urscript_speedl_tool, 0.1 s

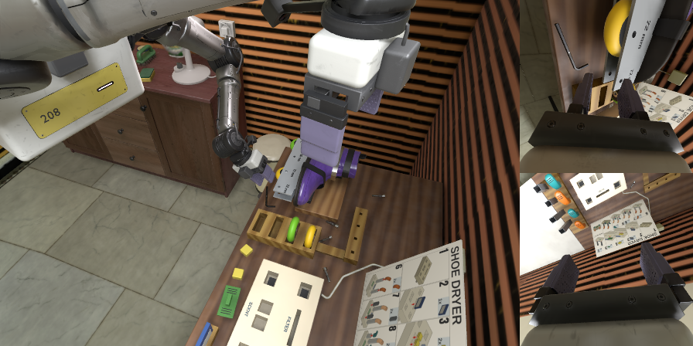R 83 211 278, 0 100 0, 58 0 82, 94. L -6 758 712, 62 77 -11, 72 -62 -32, 40. Base. Camera 878, -2 72 70, 100 3 0

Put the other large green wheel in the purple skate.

speedl(in_tool([0.000, 0.000, 0.000, 0.00, 0.00, 0.00]), a=5) # right
rq_move(0) # right
speedl(in_tool([-0.188, 0.170, 0.058, 0.99, 0.06, 0.14]), a=5) # left
rq_move(147) # left
set_base([0.000, 0.000, 0.00])
